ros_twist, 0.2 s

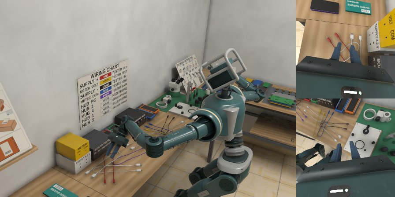R 292 -390 259, 54 39 -74, 59 -81 -1, 26. L 466 500 114, 8 67 -74, 99 -14 -2, 27. Base. Camera -373 1526 1087, 46 -78 -43, -85 -53 4

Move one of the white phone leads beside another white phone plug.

right_twist: {linear: {x: 0.000, y: 0.000, z: 0.000}, angular: {x: 0.00, y: 0.00, z: 0.00}}
right_gripper: {position: 0.026}
left_twist: {linear: {x: 0.090, y: 0.094, z: -0.115}, angular: {x: -0.01, y: 0.02, z: 0.43}}
left_gripper: {position: 0.026}
cmd_vel: {linear: {x: 0.000, y: 0.000}, angular: {z: 0.00}}
